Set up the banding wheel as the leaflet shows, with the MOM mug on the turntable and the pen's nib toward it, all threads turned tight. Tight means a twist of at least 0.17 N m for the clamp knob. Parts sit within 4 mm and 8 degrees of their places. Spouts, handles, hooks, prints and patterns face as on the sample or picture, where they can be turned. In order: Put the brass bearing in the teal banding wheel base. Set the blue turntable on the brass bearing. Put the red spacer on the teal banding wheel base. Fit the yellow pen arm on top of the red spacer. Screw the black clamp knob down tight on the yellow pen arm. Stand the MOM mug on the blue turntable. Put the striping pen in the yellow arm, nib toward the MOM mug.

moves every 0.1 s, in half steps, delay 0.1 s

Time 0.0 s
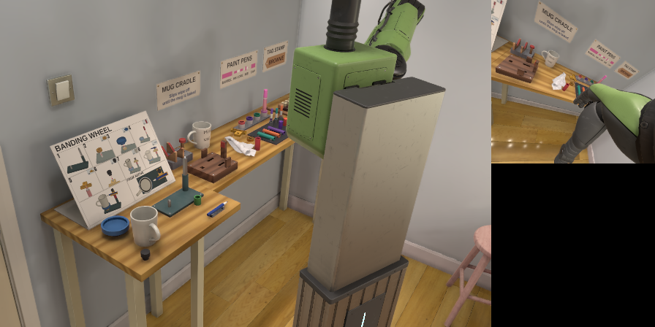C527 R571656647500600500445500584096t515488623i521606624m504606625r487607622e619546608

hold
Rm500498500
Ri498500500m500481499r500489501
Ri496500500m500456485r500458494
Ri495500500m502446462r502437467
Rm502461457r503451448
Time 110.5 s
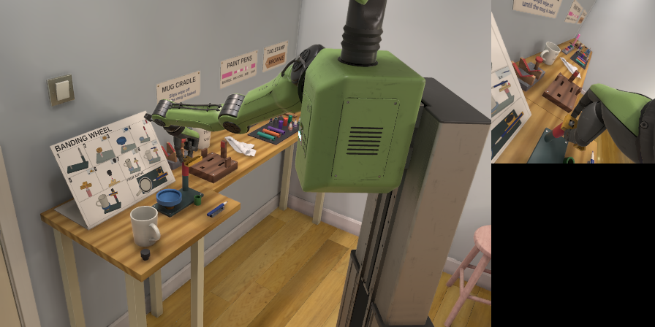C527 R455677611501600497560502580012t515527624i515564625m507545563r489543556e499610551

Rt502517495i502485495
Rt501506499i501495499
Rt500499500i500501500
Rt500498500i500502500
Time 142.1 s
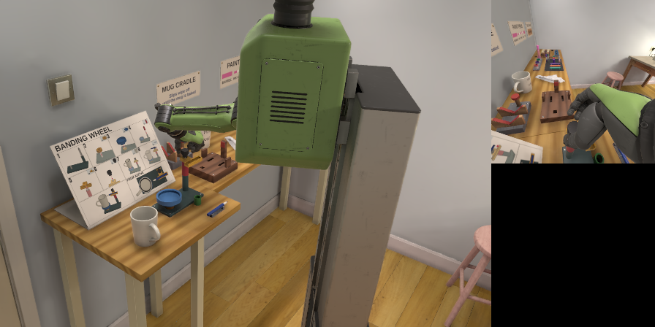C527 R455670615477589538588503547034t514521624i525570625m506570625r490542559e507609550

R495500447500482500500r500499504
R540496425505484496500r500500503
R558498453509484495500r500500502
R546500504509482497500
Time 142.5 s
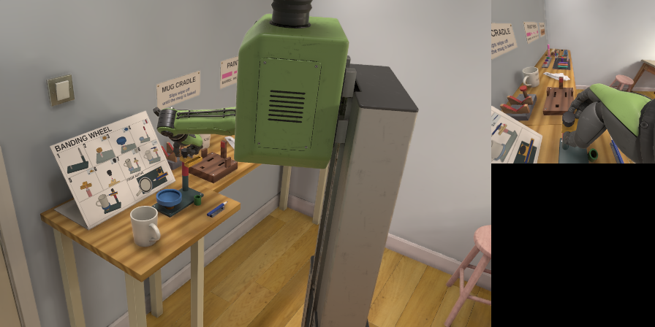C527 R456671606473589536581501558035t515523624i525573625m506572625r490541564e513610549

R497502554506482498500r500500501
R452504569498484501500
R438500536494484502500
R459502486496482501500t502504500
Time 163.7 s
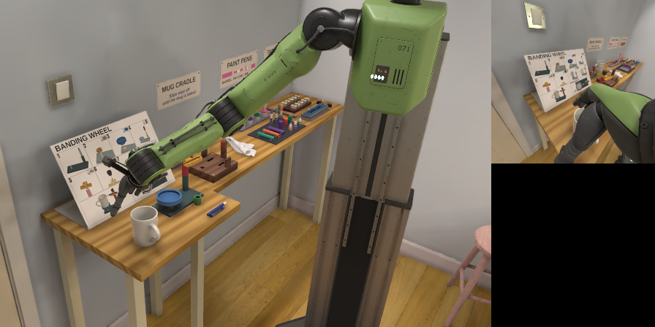C527 R424661514455589503508500600096t515487623i521601626m504606625r487607622e491608541

hold
hold
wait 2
R503508514500486506500t500501500m500499500r500499500
R506518525501472510500
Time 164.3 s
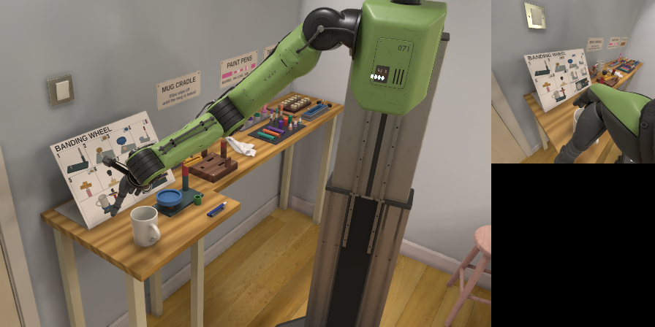C527 R424661514455589503508500600096t515487623i521601626m504606625r487607622e491608541

R509522533501464510500
R506518530501464508500
R505518526500464506500
R506518523500462506500
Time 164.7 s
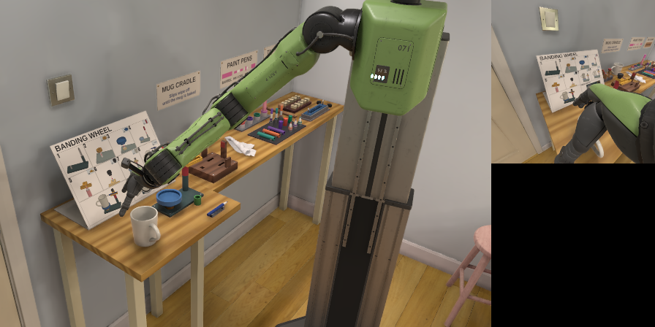C527 R425664520449586493484499599096t515488623i521601626m504605625r487606622e494609557

R506516523501462504500
R506514523501462502500
R503514522503464501500
R503514522504464499500
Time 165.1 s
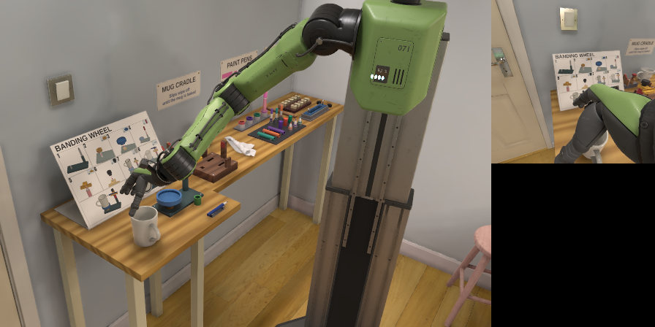C527 R426668524450584479458498591096t515488623i521601626m504605625r487606622e495603571

R503514520503462497500
R503514520503462497500
R503512520505464496500
R503512520506464494500
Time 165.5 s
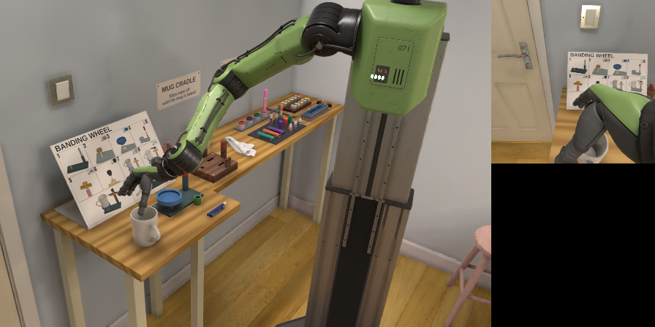C527 R427671529459586468434497575096t515488623i521601626m504605625r487606622e493595581

R503512520506464494500
R503512520506464492500
R502512518506464492500
R501512516505464490500
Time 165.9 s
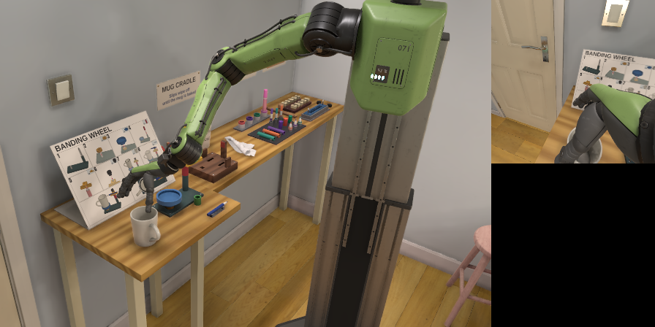C527 R428673533473589463417497555096t515488623i521601626m504605625r487606622e490585586

R501510516505464490500
R501508515502464489500
R499508515501466489500
R498508513498466488500
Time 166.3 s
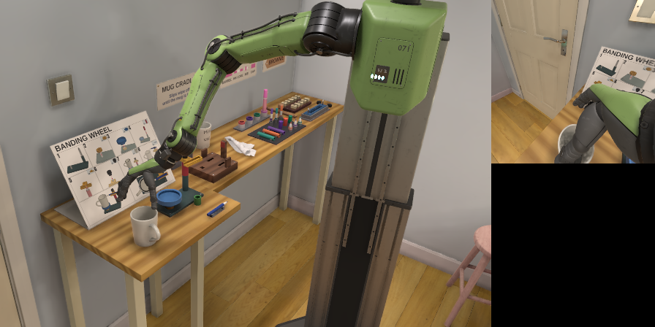C527 R429676536490591461405503531096t515488623i521601626m504605625r487606622e487578587

R498508513496464489500
R498506513492464490500
R501504516490466491500
R504504518487466494500
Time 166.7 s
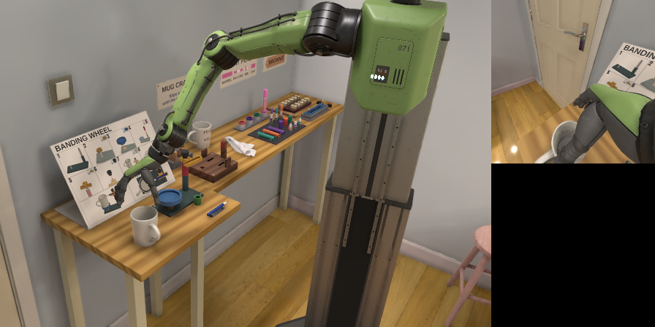C527 R429677539508590458401511505096t515488623i521601626m504605625r487606622e486575587

R504504518485466501500
R505504520485466505500
R508504523486468509500
R509504520487472511500
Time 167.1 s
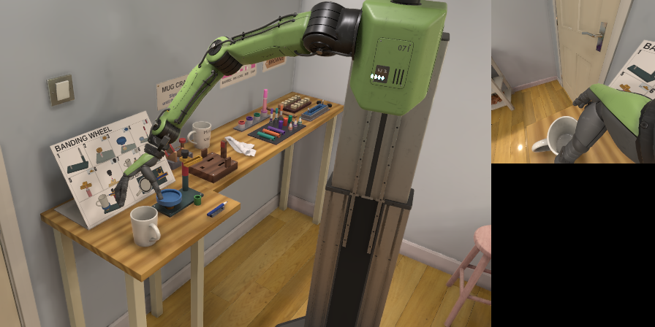C527 R430678543520586453403512479096t515488623i521601626m504605625r487606622e489581588

R506502513491482510500
R503502503
hold
hold
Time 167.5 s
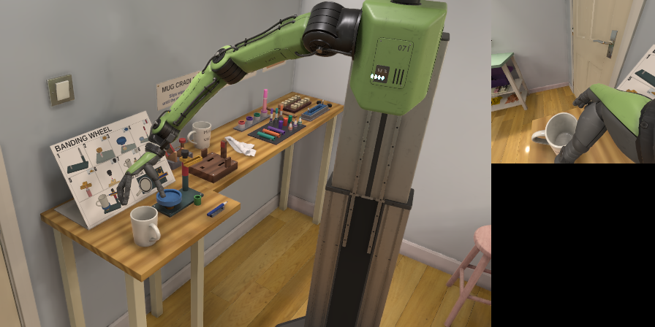C527 R431679546522584451406504465096t515488623i521601626m504605625r487606622e492586587

hold
R500498500
hold
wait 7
R505516490501508502500
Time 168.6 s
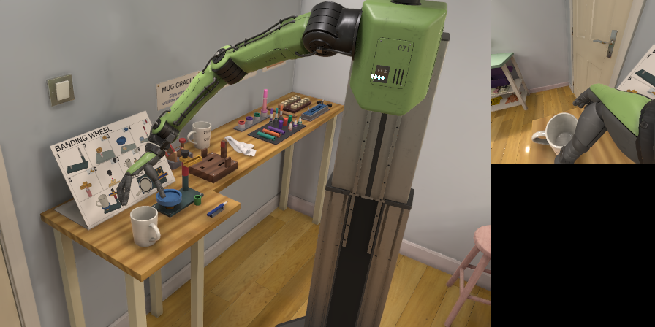C527 R431679545522584451406504465096t515488623i521602625m504605625r487606622e492586587

R507534478501514504500
R510542473499516504500
R508540474499516504500
R506534479501512504500
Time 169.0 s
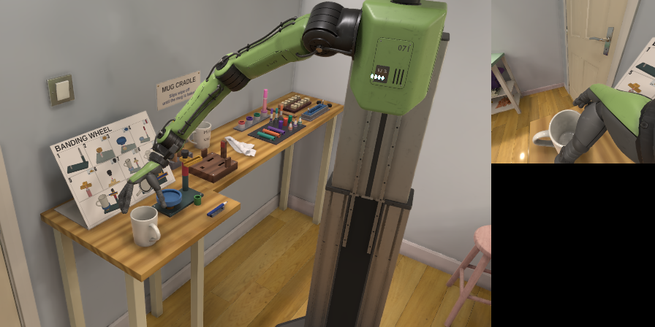C527 R432685541516584449403502474096t515488623i521602625m504605625r487606622e495591587

R505526484501508504500
hold
R501504497500502500500
hold
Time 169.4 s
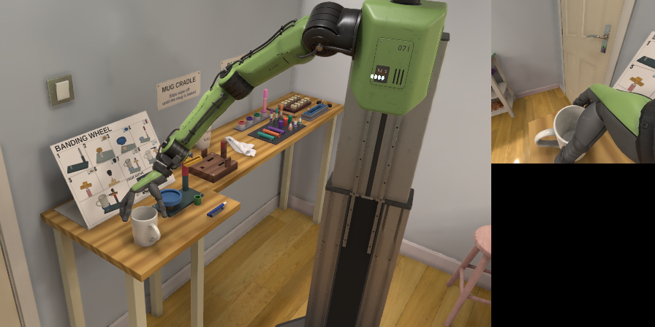C527 R433690538511585449402500479096t515488623i521602625m504605625r487606622e498597584

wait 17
Rt500508501i500499500m500496500r500497500
Rt500511501i500497500m500494500r500495500
Rt500509501m500494500r500495500
Rt500508500i501506498m500494500r500495500
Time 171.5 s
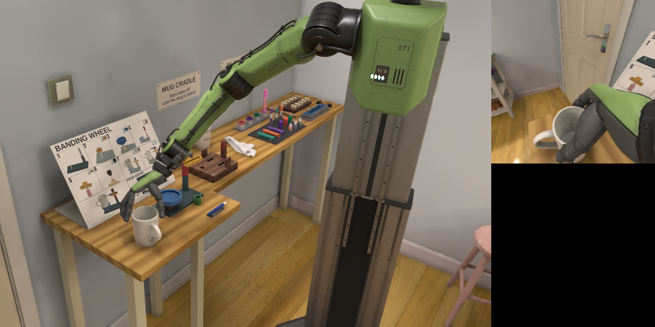C527 R433690538511585448402501479087t515497624i520597627m504601625r487602622e498597584

Rt500502500m500494500r500495500
Rm500494500r500495500
Rm500495500r500495500
Ri500504499m500495501r500495500
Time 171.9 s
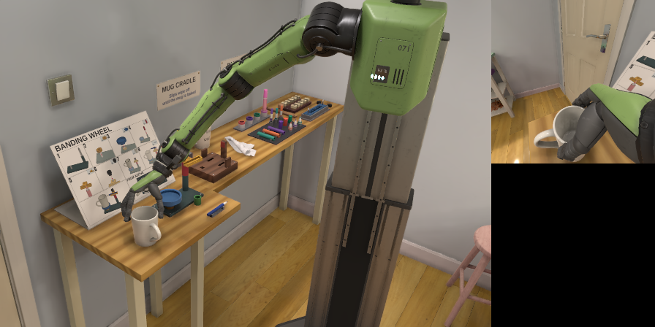C527 R433690538511585448402501479082t515499624i521600626m504593625r487596622e498597584

Rm500495501r500495500
Rt500506501i500502499m500499500r500499500
Rt500515501i500496501m500498499r500501500
Rt501523500i499491502m500496499
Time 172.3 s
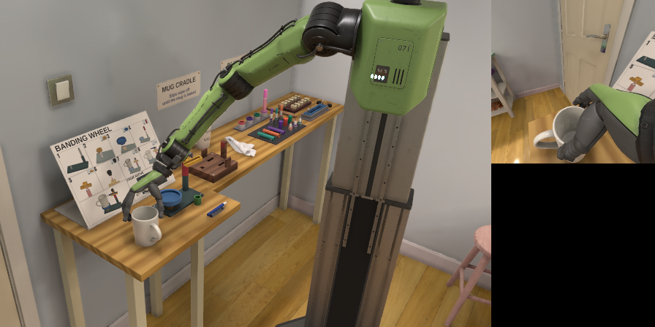C527 R433690538511585448402501479081t515500624i521602625m504591626r488591622e498597584

R502498499500498500500t501521499i499490502m500492499
R500480500500492500500t500518499i500491502m500486499r500499500
R501460496499482498500t500518499m500485499
R509448471499476498500
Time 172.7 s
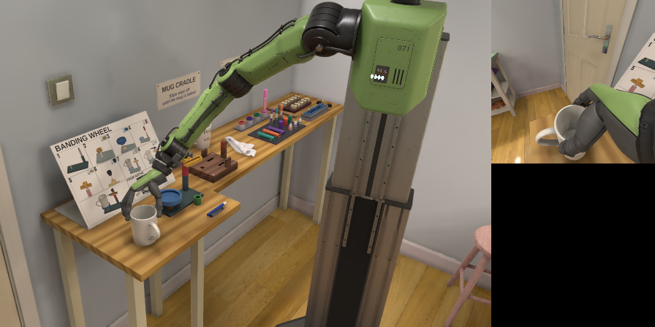C527 R433688539514585449403501475075t515506625i521596627m503594625r487592621e497596585

R524448445500472500500m501486499r500499500
R534452425500474500500
R541458416500478500500
R544462411498484501500
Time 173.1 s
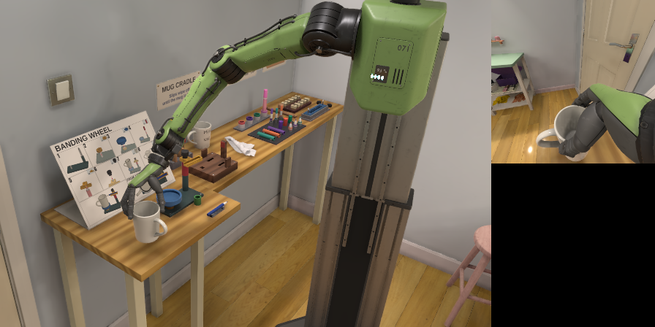C527 R439678526523585453409501458075t515505625i521596627m503593625r487591621e491586587

R543462409498490501500i499495501m501487499
R544462411500498500500
R544462413501504502500
R541466421498514501500
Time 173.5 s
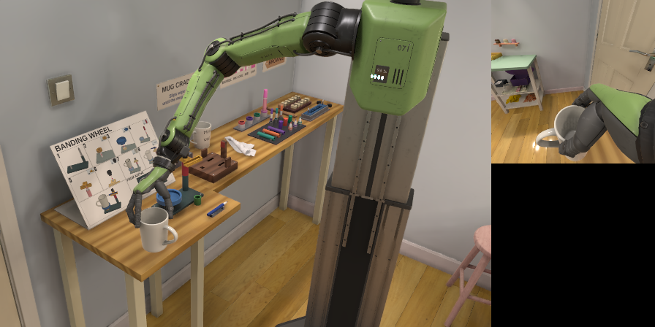C527 R448670507526585454412501453075t515505625i521597627m503593625r487591621e487580586

R538468430498522501500
R534472444498530501500
R529476454498532501500
R528478457498532501500
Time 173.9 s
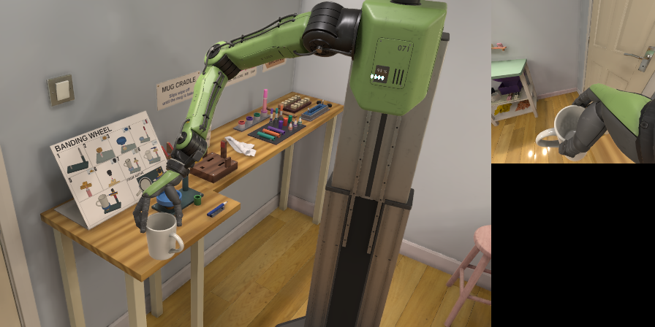C527 R455664493517585450405500469075t515505625i521597627m503593625r487591621e487582585

R526480457499530503500
R518486471501520502500
R507494489500508500500
hold
